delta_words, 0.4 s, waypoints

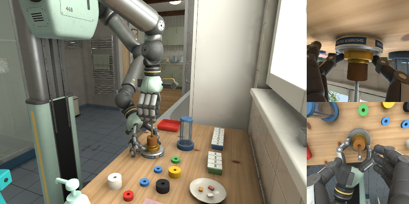R -4 222 666, 0 100 0, -37 0 -93, 64, tips 0 -41 145, 23 40 146, 0 40 147, -23 40 146. L -12 350 667, 52 62 -58, 74 0 67, 52, tips 0 37 144, 23 -78 145, 0 -33 146, -23 -78 145. Base. Camera 385, 0 25 97, 100 0 0

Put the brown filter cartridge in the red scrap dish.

R right 1 down 57 away 2 tipaway 0 open 1t500500500i500500500m500500500r500500500 L down 3 away 1 tipaway 0 close 15t500468490i500500500m500545481r500500500 B500500500
